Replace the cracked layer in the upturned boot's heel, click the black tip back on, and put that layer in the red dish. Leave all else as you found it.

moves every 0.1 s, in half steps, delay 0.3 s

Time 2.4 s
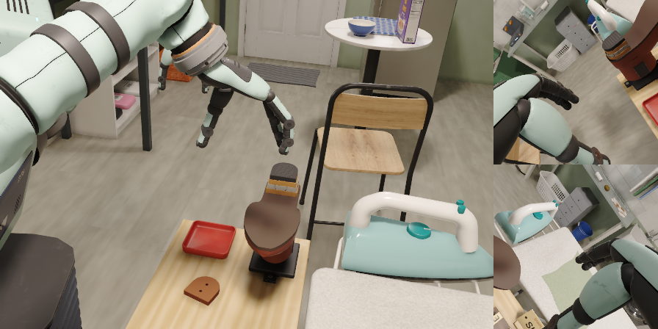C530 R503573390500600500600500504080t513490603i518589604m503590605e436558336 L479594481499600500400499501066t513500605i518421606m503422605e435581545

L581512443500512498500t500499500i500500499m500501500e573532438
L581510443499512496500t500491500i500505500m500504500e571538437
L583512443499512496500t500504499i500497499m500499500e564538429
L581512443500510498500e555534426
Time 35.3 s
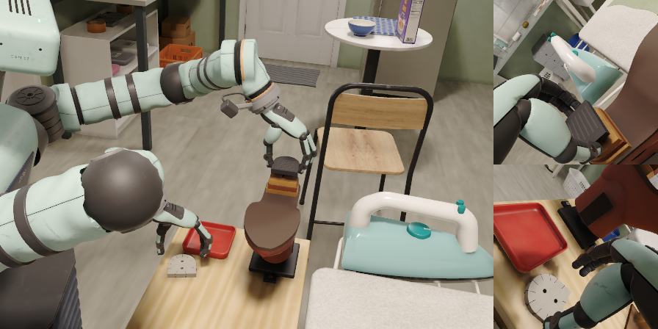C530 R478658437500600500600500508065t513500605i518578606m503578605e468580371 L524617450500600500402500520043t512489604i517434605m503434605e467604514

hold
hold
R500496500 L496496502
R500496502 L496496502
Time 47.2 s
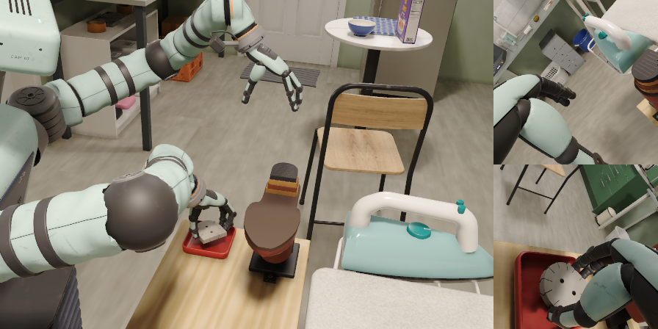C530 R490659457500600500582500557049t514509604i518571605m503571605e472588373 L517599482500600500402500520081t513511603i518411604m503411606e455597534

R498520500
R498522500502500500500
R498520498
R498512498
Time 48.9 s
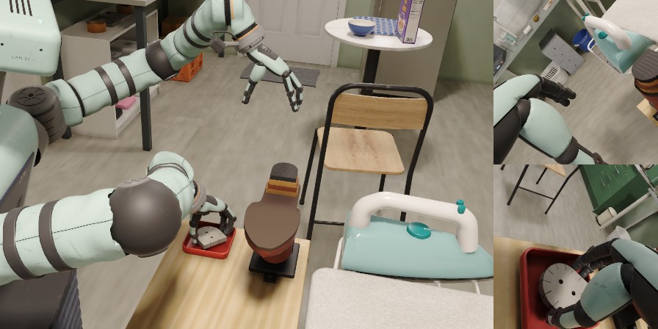C530 R490660457500600500582500557055t513506605i518574605m503574605e472588373 L517599482500600500402500520081t513511603i518411604m503411606e455597534

R465416507t500487498i500511499m500512500
R467422506
R474440503
R484462500
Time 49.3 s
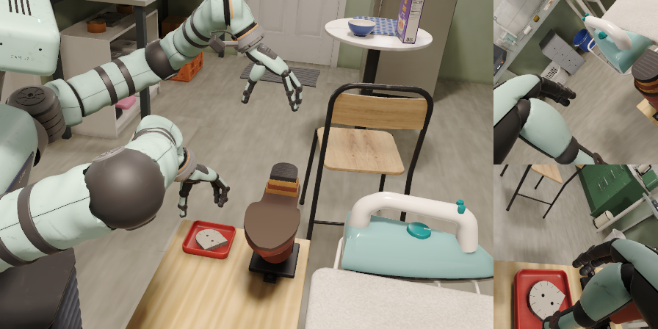C530 R483641458500600501582499557076t513496605i518584605m503584606e466576372 L517599482500600500402500520081t513511603i518411604m503411606e455597534

R492480499
hold
hold
L498496498
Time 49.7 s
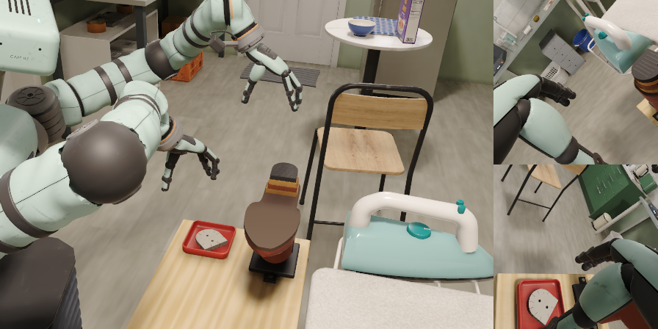C530 R479630459500600501582499557080t513489603i518589604m503589605e463571372 L517599482500600500402500520081t513511603i518411604m503411606e455597534

hold
hold
hold
hold
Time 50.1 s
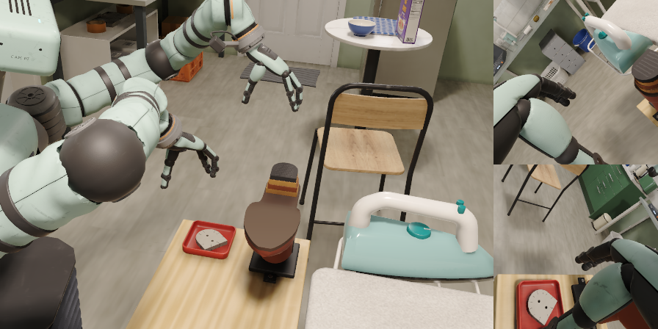C530 R479630459500600501582500557080t513489603i518589604m503589605e463571372 L517599483500600500402500520081t513511603i518411604m503411606e455597534

hold
hold
hold
hold
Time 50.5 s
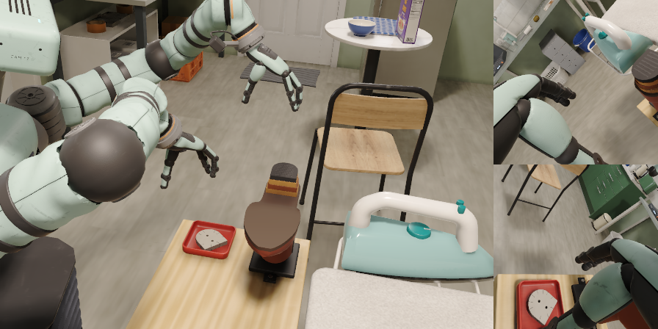C530 R479630459500600500582500557080t513489603i518589604m503589605e463571372 L517599483500600500402500520081t513511603i518411604m503411606e455597534

done
